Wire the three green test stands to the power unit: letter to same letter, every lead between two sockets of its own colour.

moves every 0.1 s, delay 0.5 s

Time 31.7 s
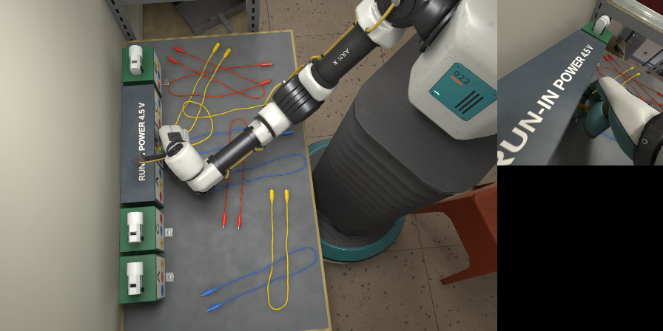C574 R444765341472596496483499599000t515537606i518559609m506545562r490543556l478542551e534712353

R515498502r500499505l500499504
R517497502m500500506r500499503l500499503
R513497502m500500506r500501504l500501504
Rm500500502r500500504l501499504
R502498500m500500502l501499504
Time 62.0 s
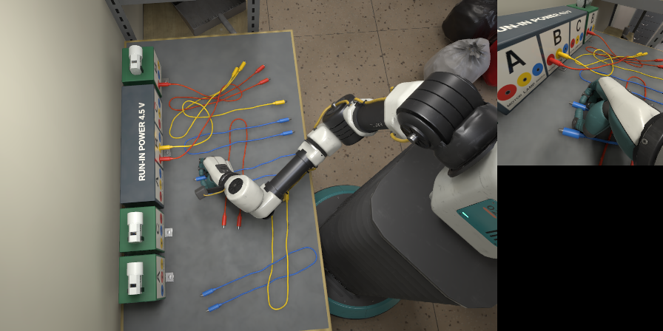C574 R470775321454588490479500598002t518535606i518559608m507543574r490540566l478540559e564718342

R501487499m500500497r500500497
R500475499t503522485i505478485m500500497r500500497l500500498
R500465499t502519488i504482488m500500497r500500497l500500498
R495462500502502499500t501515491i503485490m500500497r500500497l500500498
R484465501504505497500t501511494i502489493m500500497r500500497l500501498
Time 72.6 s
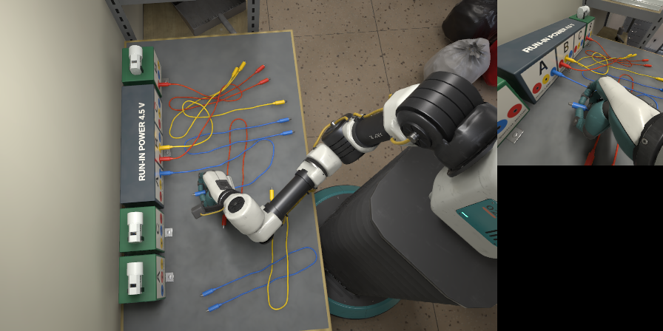C574 R470761307454588491484501599000t518536606i519557608m506543567r491540560l479540554e564721331

R491498444492503496500m500501499r500502499l500501499
R492500445491503496500
R492502445491502496500
R492507448491502497500
R492513450492502497500t504513493i498488493
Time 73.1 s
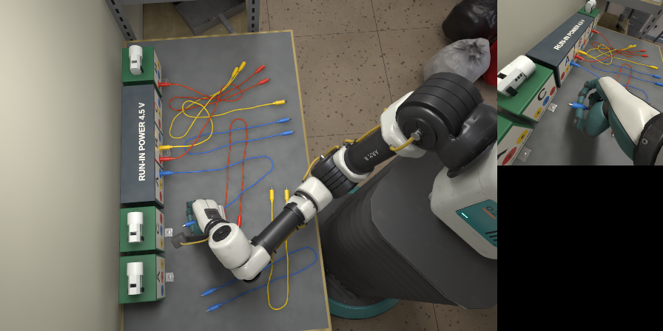C574 R466752280460590482489515598000t517536606i523556607m506544563r490541557l478541551e555721305

R492519460494502498500t504516490i498486491
R492522472495501498500t505518488i500484489
R492520486t504521486i503482487
R494516495t504522485i504480485
R497509499t504524483i505478483
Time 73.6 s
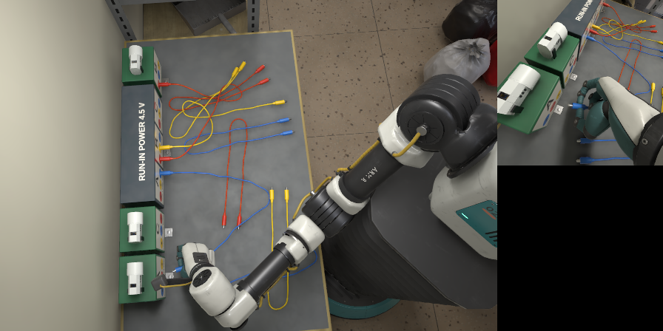C574 R461756253464589471495530595000t517536606i522556607m506545562r490543556l478542551e548713284

R499503500t503521487i504481487r500501499
R500499500t503517490i504484490m500501498r500501498l500500499
Rt502512493i502488493
Rt502511494i502490494m500500499
Ri501489494m500500501r499500500
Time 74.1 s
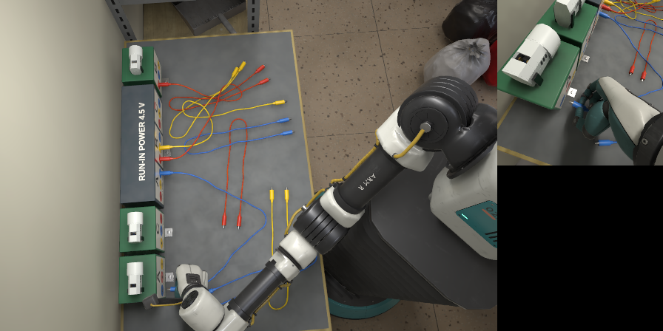C574 R457765244466588467497534594000t519536605i519556607m506545562r490543556l478542551e543708278

hold
hold
R502498501
hold
hold
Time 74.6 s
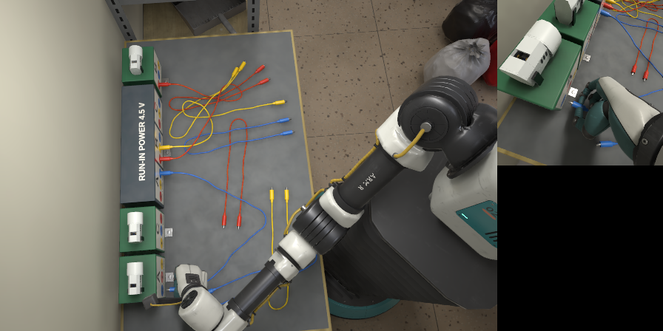C574 R457766244466588467496534594000t519536605i519556608m506546561r490543554l478542550e542708278

hold
R498498500500494500500
R496499500500489499500
R495499500500491499500
R495499500
R496498499
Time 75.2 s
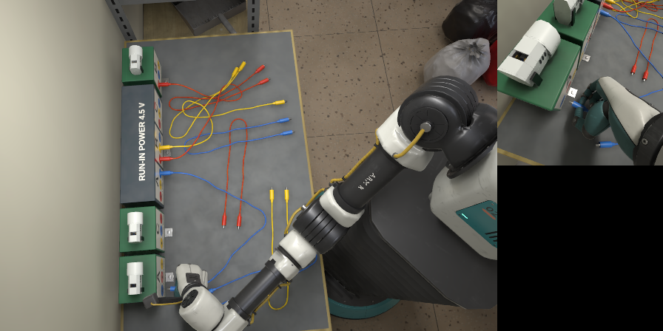C574 R457766245466588467496534594000t519536606i519556608m506546562r489543555l478542550e543708278

R496498499
R497497499500500499500
R497497499
Rt501514493i503487492m500499501r500500501l500500501
R498497499500500500500t501516491i503484490
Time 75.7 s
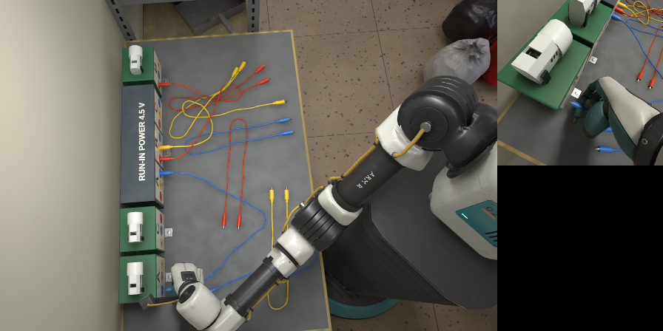C574 R455766245470588464487534593000t519536606i519556608m506546562r489543555l478542550e542708279

Rt502519489i504482488
Rt503521487i505480486
Rt503523485i505478483
R498496499t504524484i506477482
R496495498500500500500l501500500
